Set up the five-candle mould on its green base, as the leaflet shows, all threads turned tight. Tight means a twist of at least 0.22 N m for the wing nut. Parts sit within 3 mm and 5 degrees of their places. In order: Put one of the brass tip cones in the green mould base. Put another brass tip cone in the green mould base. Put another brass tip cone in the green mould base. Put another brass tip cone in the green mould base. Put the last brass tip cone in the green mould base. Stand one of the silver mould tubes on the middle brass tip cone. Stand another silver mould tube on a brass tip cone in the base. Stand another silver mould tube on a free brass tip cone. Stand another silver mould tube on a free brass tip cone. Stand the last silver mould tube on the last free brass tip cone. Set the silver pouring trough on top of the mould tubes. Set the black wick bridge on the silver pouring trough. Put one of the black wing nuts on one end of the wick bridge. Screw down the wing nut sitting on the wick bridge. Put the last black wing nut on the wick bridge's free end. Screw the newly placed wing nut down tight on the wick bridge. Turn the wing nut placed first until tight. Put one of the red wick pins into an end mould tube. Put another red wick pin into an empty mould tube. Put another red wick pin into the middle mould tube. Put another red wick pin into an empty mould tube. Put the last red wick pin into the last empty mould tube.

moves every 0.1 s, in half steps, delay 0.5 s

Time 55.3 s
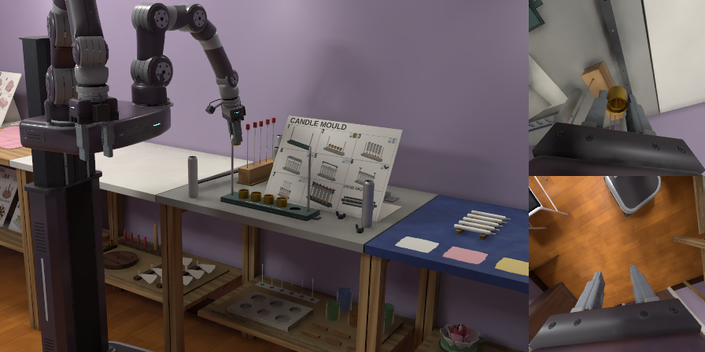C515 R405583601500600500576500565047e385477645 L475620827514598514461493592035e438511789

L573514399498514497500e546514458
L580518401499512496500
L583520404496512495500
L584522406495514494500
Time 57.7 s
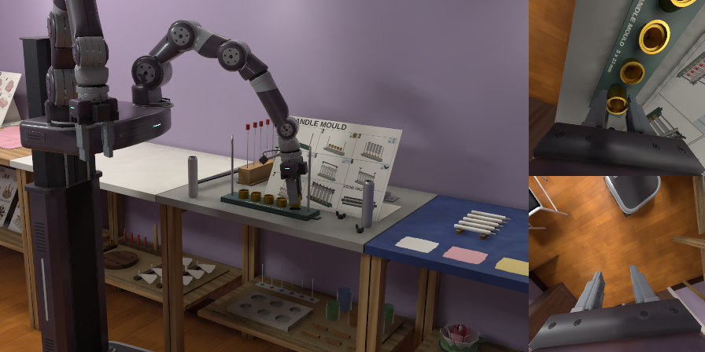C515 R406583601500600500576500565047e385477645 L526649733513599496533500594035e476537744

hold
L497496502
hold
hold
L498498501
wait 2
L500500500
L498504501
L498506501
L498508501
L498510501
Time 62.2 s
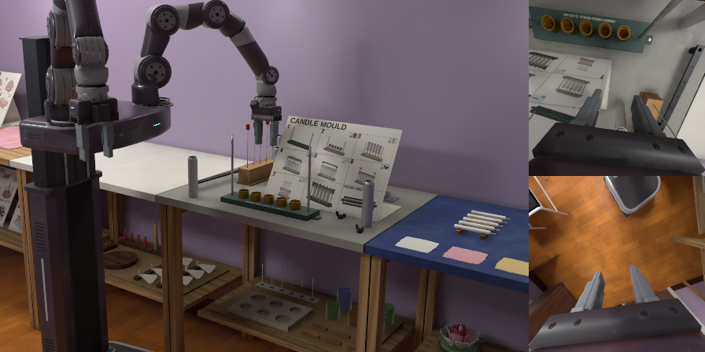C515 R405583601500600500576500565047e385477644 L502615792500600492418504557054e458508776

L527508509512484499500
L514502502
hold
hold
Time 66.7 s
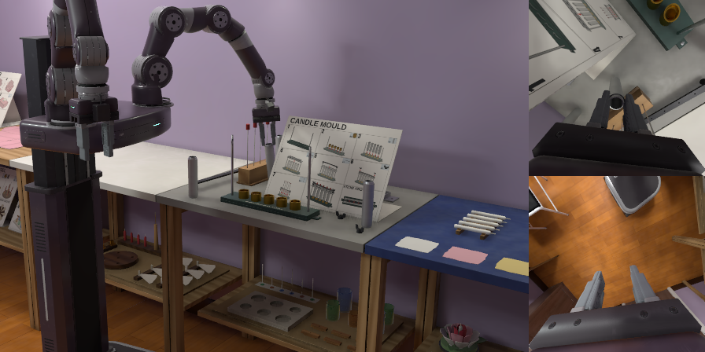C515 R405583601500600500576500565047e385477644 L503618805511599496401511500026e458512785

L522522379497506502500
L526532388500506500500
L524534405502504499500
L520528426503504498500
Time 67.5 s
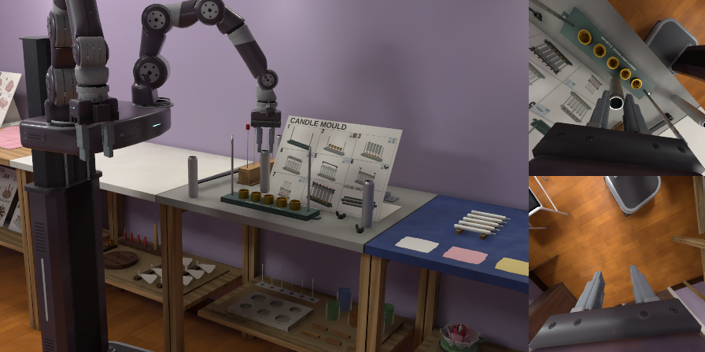C515 R406583601500600500576500565047e385477645 L502616756499600499400499506026e457504758

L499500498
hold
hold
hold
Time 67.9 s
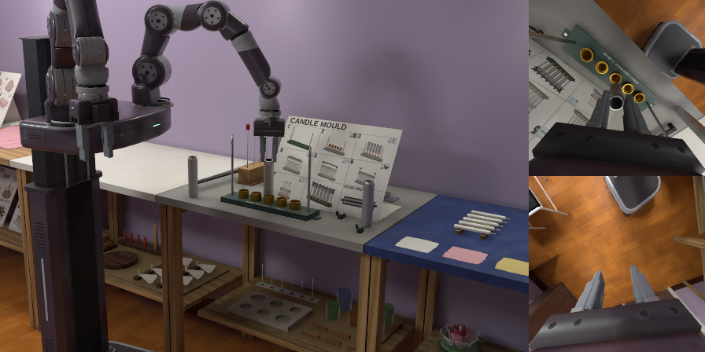C515 R406583601500600500576500565047e385477645 L504620747500600500400500507026e461508752

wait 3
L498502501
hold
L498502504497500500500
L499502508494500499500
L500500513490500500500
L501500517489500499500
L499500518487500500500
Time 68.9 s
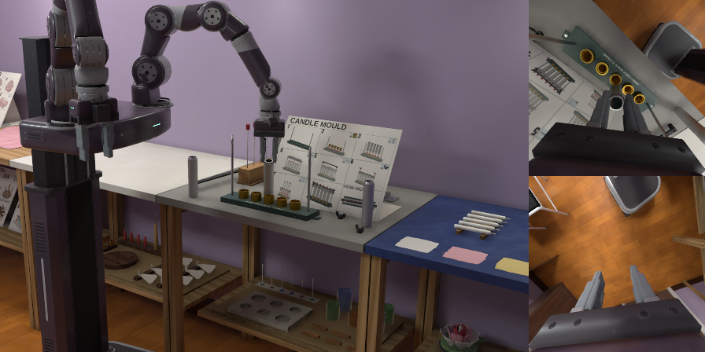C515 R405583601500600500576500565047e385477645 L504620747500600500400500508026e461509752

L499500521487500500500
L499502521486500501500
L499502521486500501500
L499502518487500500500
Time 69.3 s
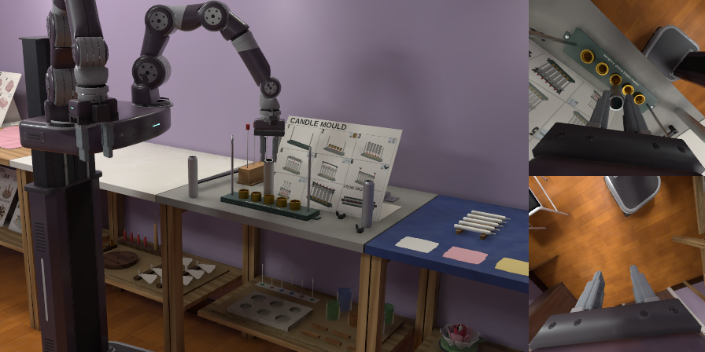C515 R405583601500600500576500565047e385477645 L504620749500600494400500508026e461509755

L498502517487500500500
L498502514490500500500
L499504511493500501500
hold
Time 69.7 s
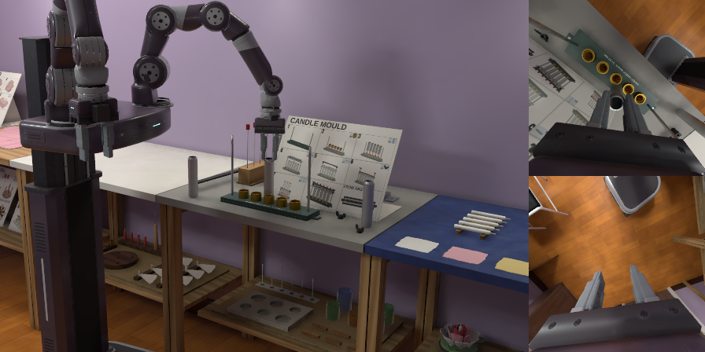C515 R405583601500600500576500565047e385477645 L505620752499599485400500508026e461509759

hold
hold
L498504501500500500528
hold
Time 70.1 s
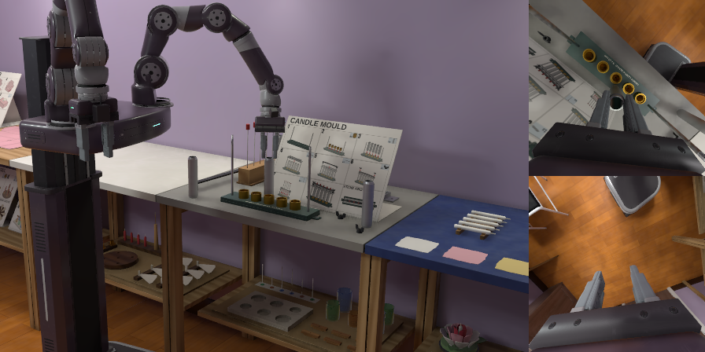C515 R406583601500600500576500565047e385477645 L505620755499597476400501508026e462510763

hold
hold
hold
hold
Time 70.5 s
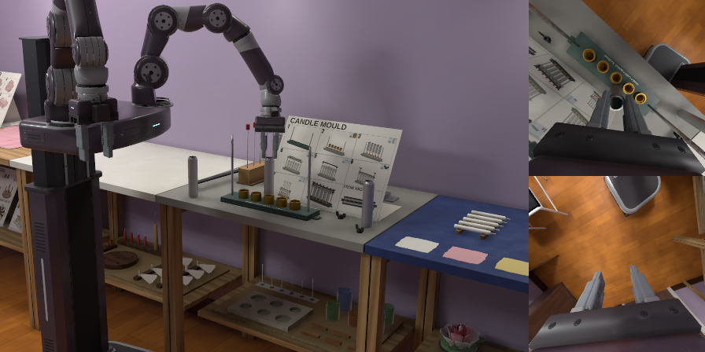C515 R405583601500600500576500565047e385477645 L505620755499597476400501508026e462511764

hold
hold
hold
hold
L498508504509500498500
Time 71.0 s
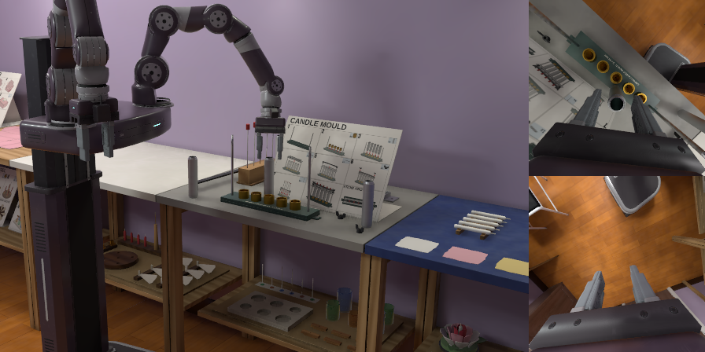C515 R406583601500600500576500565047e385477645 L505620755499597476400501508054e462511764

L497520505517500499500
L496532508526500500500
L498536507530500499500
L499530506526500497500
L498518504519500498500
L497510505
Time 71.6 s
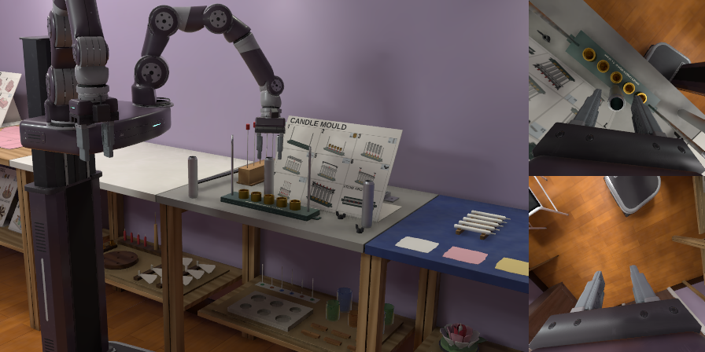C515 R406583601500600500576500565047e385477645 L505622756499598479400501508054e463511763

L497502502
hold
hold
L498498501500500500460
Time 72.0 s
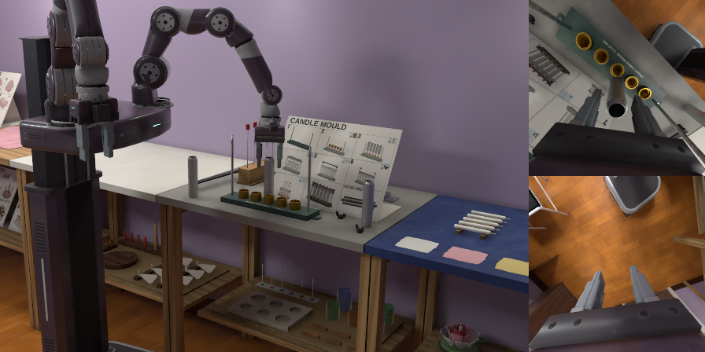C515 R406583601500600500576500565047e385477645 L505628757500600497400500508054e465514758

L498498501500500500460
L498498501500500500460
L498498501500500500490
L498500501500500500490
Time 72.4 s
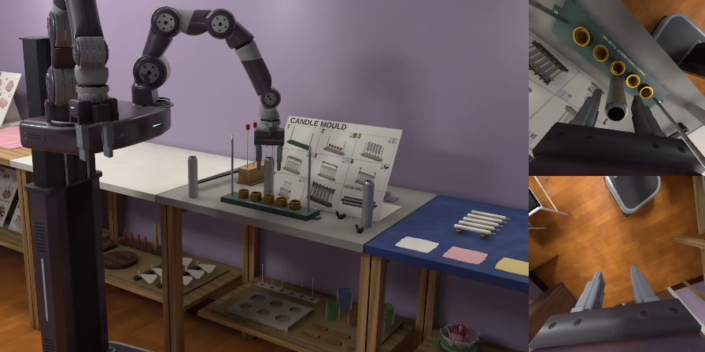C515 R406583601500600500576500565047e385477645 L504629757500600500400500508054e465514757

L498500501500500500490
hold
hold
hold
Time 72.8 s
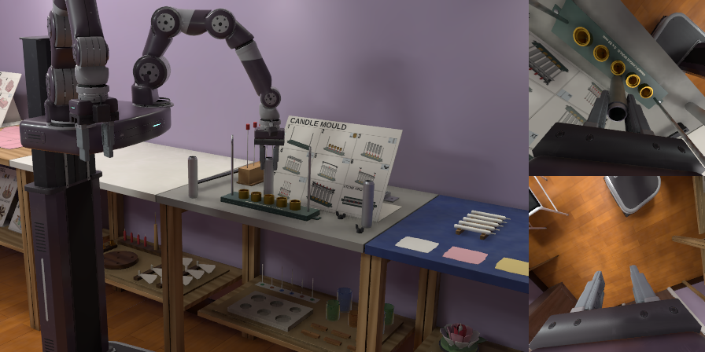C515 R406583601500600500576500565047e385477645 L505629757500600500400500508031e465514757

hold
L498484501
L498466501
L500442497
L498428491
L498436471
L498462456
L500496454
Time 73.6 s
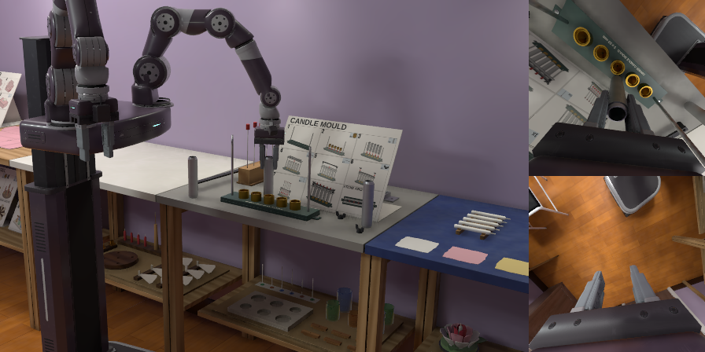C515 R406583601500600500576500565047e385477645 L505626757500600500400500508031e464512757

L498520466
L498528481
L499522496
L498514501
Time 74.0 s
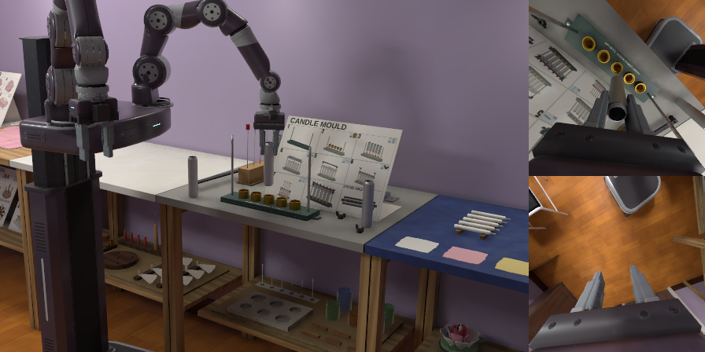C515 R405583601500600500576500565047e385477645 L504615753500600500400500508031e460506756

L497506502
hold
hold
hold
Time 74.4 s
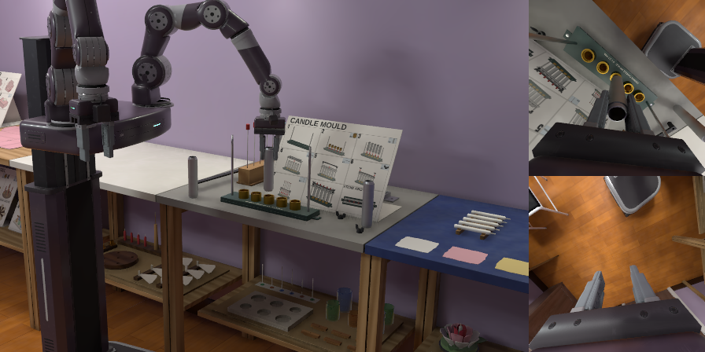C515 R406583601500600500576500565047e385477645 L504620747500600500400500508031e461508752

hold
hold
hold
L501502502
L504504502
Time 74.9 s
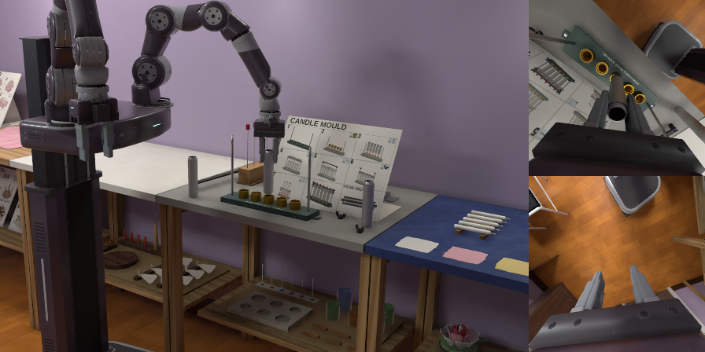C515 R406583601500600500576500565047e385477645 L504621747500600500400500508031e462509752

L501506502
L498506501
L498510501
L498512501
L498510501
L498506501
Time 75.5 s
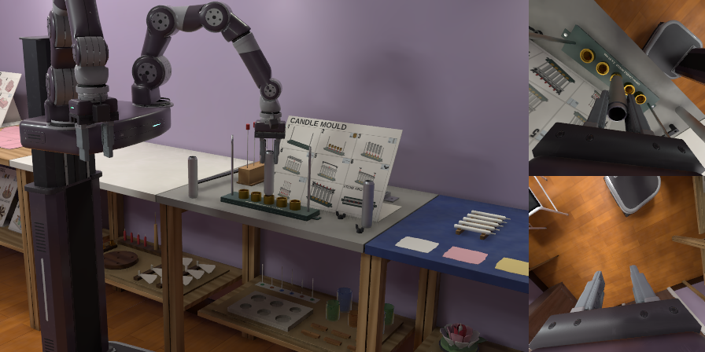C515 R406583601500600500576500565047e385477645 L505622747500600500400500508031e463509752

hold
hold
hold
L498502501500500500513
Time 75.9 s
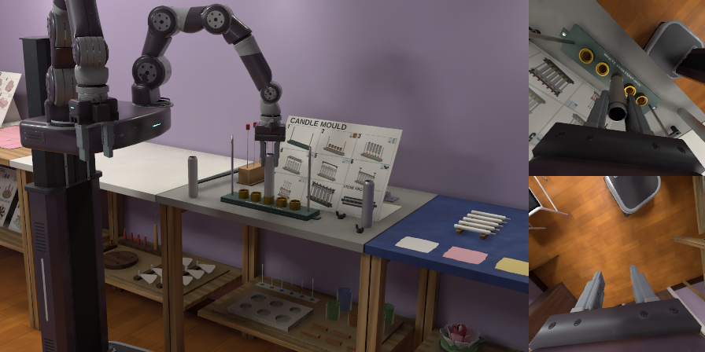C515 R406583601500600500576500565047e385477645 L505624747500600500400500508031e464511752

hold
hold
hold
hold
hold
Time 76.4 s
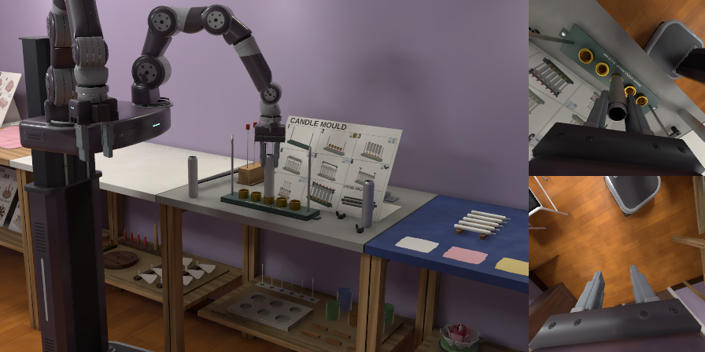C515 R405583601500600500576500565047e385477645 L505624747500600500400500508031e464511752

hold
hold
hold
hold
L500500503
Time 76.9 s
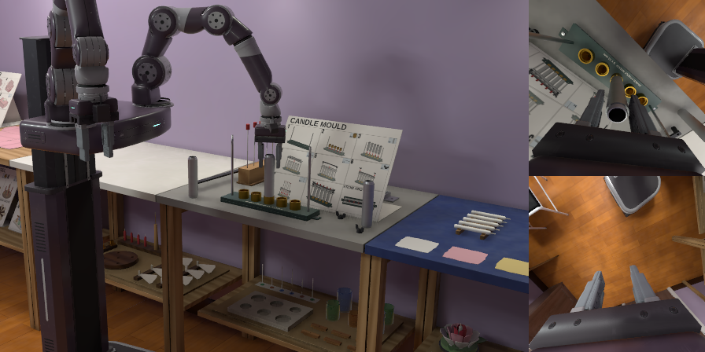C515 R406583601500600500576500565047e385477645 L505625747500600500400500508044e464512752

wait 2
L498498501
hold
L498490501500500500510
L498478501
L498456501
L496432501
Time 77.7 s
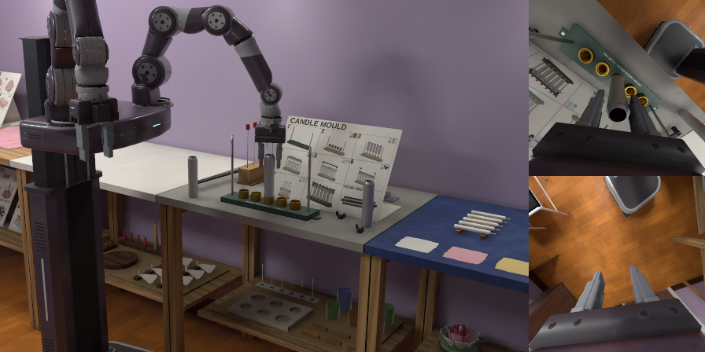C515 R406583601500600500576500565047e385477645 L505625748500600500400500508044e464512752

L490414503497506500500
L475410510493514501500
L449426520487520503500
L419446530484526505500
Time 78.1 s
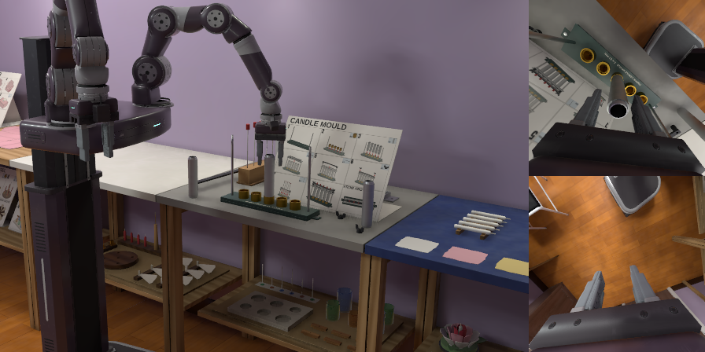C515 R406583601500600500576500565047e385477645 L505621748500600500400500508054e462509752

L398470539482532506500
Re499500498 L388488542481538508500e454462532
Re499500498 L384506543479540509500e479466535
L382516544480540510500e489480534
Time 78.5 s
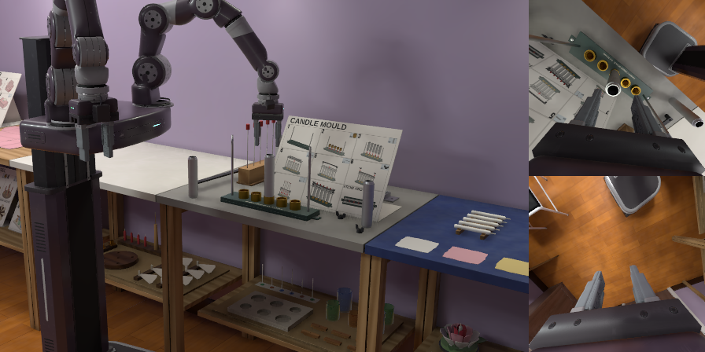C515 R406583601500600500576500565047e385477645 L502605749500600497401501514054e455500754

Re500498497 L382524544480540513500e498494540
L384528543483540514500e505506542
L387536541483538514500e509518544
L394540540486534514500e512526547
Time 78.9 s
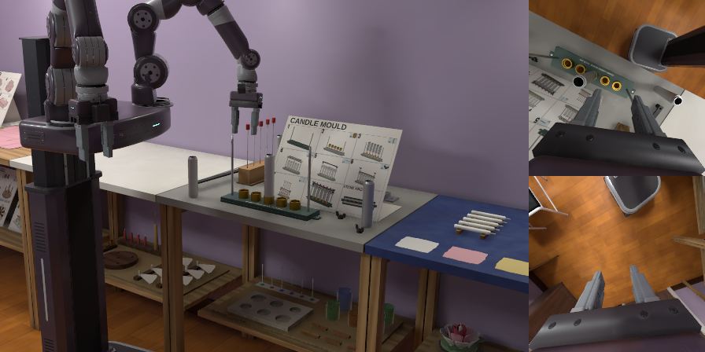C515 R405583601500600500576500565047e385477644 L478601758493598483408501540054e441489762

L408542535489528511500e514532547
L430542527495520509500e519532544
L452538517498514507500
L475530510498510504500
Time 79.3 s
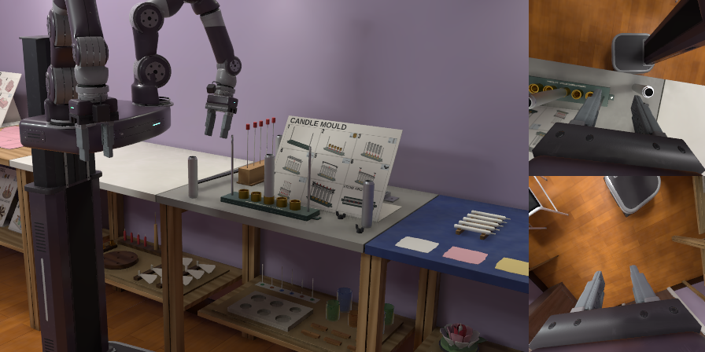C515 R405583601500600500576500565047e385476644 L455606767480594474423501564054e441490771

L488518504
L496508501
hold
hold
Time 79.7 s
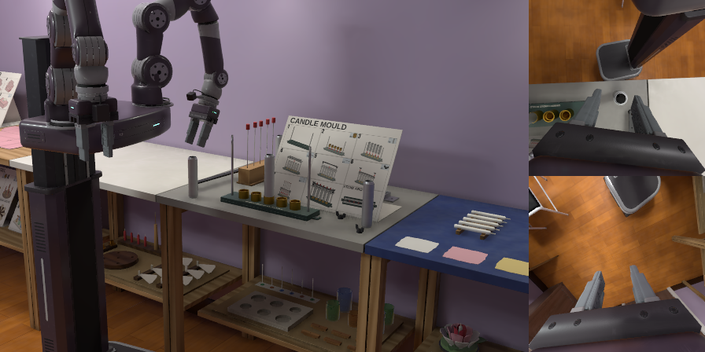C515 R405583601500600500576500565047e385476644 L441615773470591472433501575054e444496780

L498516501
L498534501
L498552501
L498562501
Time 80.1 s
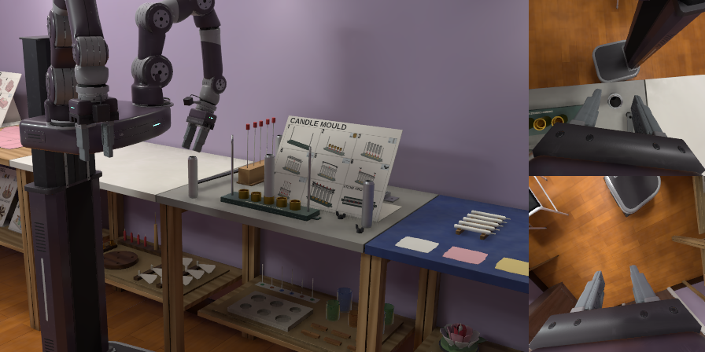C515 R406583601500600500576500565047e385476644 L439618773468591472435500576054e445498781

L498554501
L498534501
L499516498
L499504498
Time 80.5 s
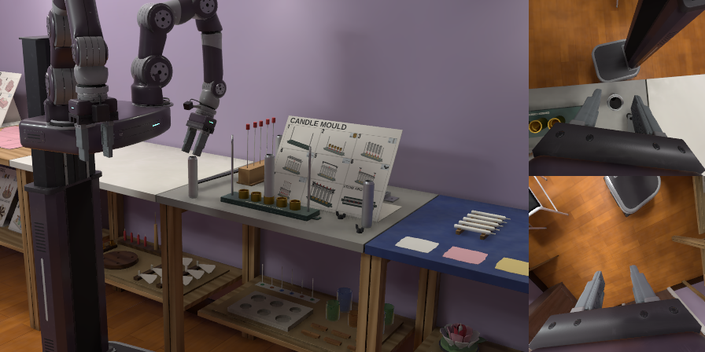C515 R405583601500600500576500565047e385476644 L439624774468591472435500576054e449504784

hold
hold
L498500501500500500460
L498500501500500500460
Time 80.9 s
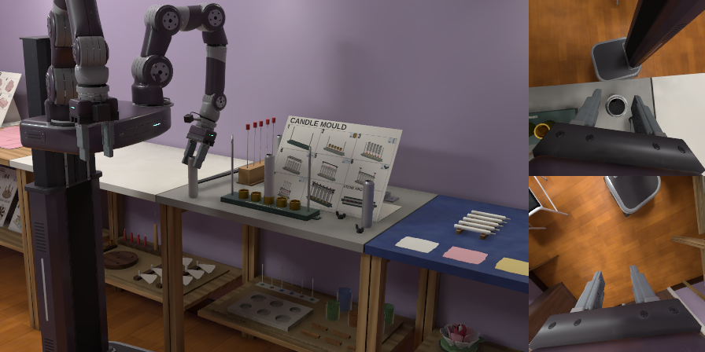C515 R406583601500600500576500565047e385476644 L439632774468590472435500576054e453511787

L498498501500500500460
hold
hold
hold
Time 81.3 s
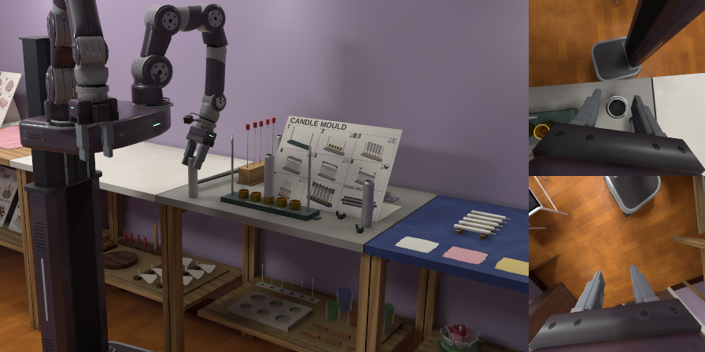C515 R405583601500600500576500565047e385476644 L439632774468591473435500576053e453511787

L500490500
L502480499
L513468490500494500500
L530458479499488498500
L553444464499478496500
L574434449499470496500
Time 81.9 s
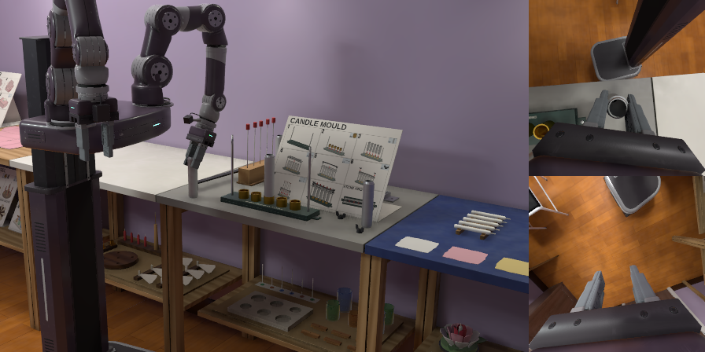C515 R406583601500600500576500565047e385477644 L439632774468591473435500576032e453511787

L591436438500466497500
L602450435502468499500
L601464441501474502500
L598474453501480502500
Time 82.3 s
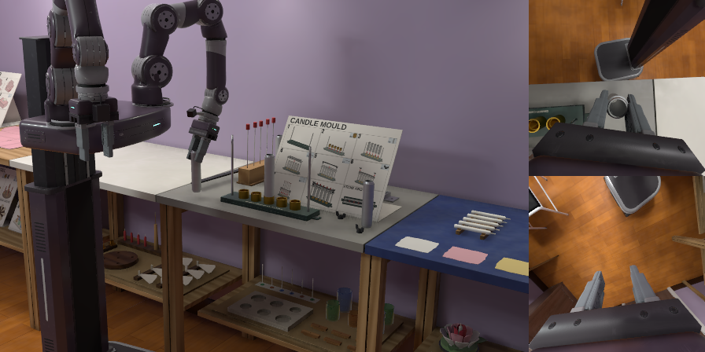C515 R405583601500600500576500565047e385476644 L443625771470591471431500572032e452506783

L591488477498480501500
L580502501496478501500
L558522525494476499500
L538536539496478498500
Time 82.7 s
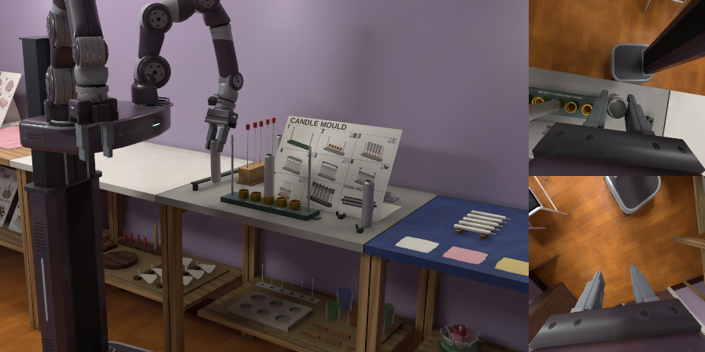C515 R405583601500600500576500565047e385476644 L462614758478592468417500556032e451497771

L519534534499484498500
L508522519500490500500
L501510507
L497504502
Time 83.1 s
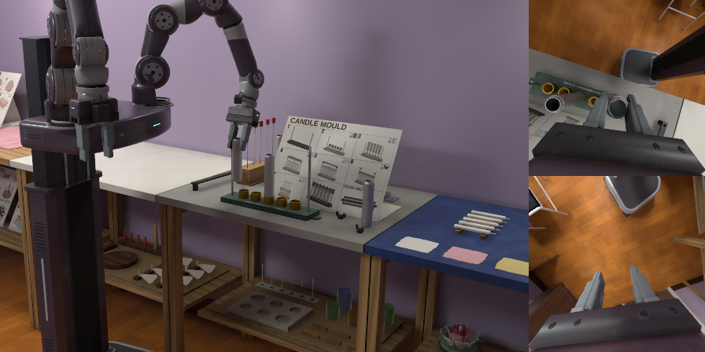C515 R406583601500600500576500565047e385476644 L481614755482591463409499542032e460500769

hold
hold
L498498501
hold
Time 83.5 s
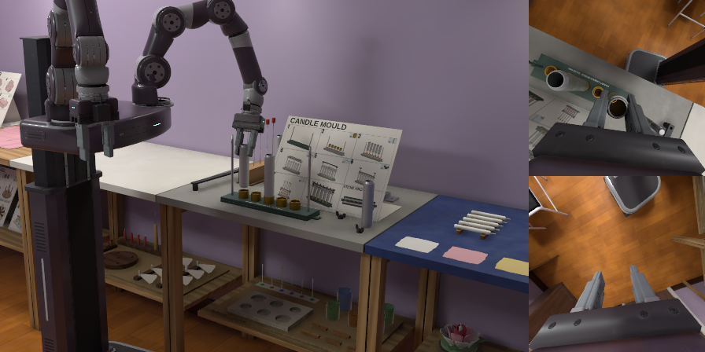C515 R406583601500600500576500565047e385476644 L484619759485591460406499534032e463504773

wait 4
L497502502499500498500
L497506502498500497500
L497508502
L500508503
L500510500
